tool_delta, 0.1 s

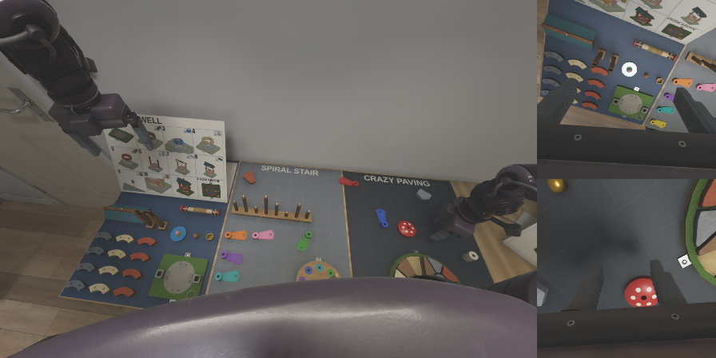R 544 645 239, 0 100 0, -57 0 -82, 53. L -338 357 329, 0 100 0, 99 0 14, 110. Base. Head -8 56. Camera 703, 0 83 56, 100 0 0

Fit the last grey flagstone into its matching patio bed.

R485451500500500504500 L500500500 B500500500 E500500
